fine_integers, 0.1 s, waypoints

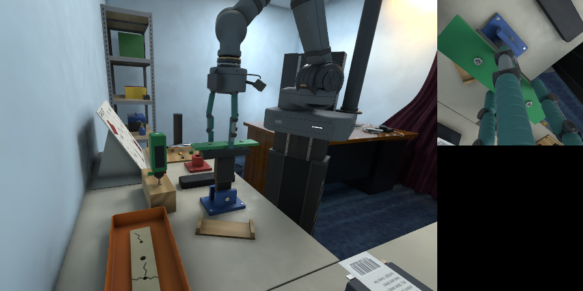R 409 -89 1010, 0 1 -100, -50 -87 0, 64. Base. Camera 908 242 1169, -78 -55 -28, -59 81 5
40865,-8932,101015,-30291,8142,46,6444,0,0,0

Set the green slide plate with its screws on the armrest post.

40760,-8974,101055,-30285,8150,35,5601,-8,-15,-1
